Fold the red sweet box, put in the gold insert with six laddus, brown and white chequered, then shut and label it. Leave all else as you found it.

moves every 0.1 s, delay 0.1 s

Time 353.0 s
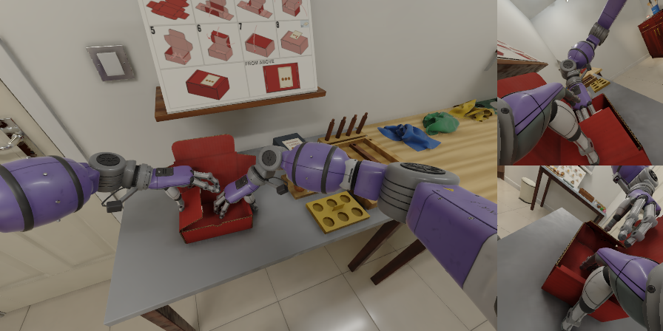C542 R486629339496600501402497479096t515489623i521601626m504610624r487607621e566564303 L459606333541591508414542471096t516512622i523395625m507394625r490460566e392546263 E485542

Rm500472503 L470477493503500488500
R505516499t500504501m500473503 L460482491502499490500
R506516499m500473503 L455493490502500493500t500499501e486501480
Rt500502500i499495501 L453504489501500496500t501497502
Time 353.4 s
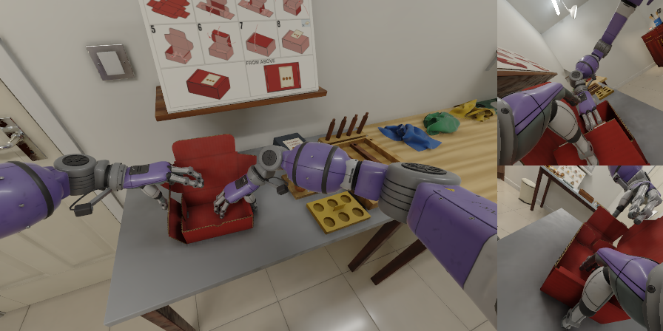C542 R486629338496600501402496479096t516491623i521598626m504607625r487607621e567564303 L449598330552585512420553472096t514516621i523395625m507394625r490460566e386547255 E485542

Rt500501500 L456510490
Ri499494502 L473509494
Rm501473502 L490504499
hold
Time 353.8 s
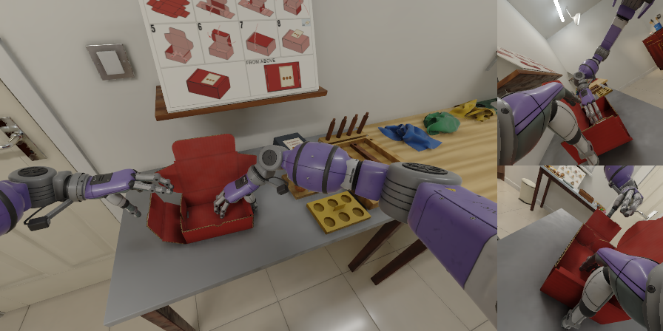C542 R486629338496600501402496479096t516491623i521597626m503607625r487607621e567564303 L432600325555582513422556473096t514513623i523395625m507394625r490460566e383547249 E485542

hold
Ri500497500
Rt499501500i500498500m501473502 Lt500496502i501501501
Ri500499500 L496501500t500490502i501507501m500506500
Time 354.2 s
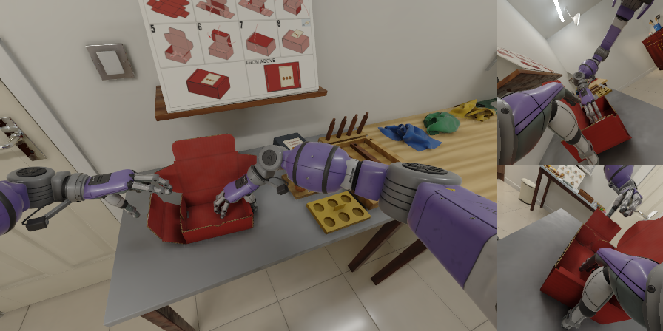C542 R486629338496600501402496479096t516491623i521597627m504607625r487607621e567564303 L432600325555583512422556473096t515512623i523395625m507394625r490460566e383547249 E485542

Ri499500500 L491499498499500501500t500486501i500511501m500512500
L487499496499500502500t500488500i500513500m500512500
L486499496499501502500t500490500i500511500m500512500
Rm501472502 L485501497499500502500t500489500i500511500m500512500
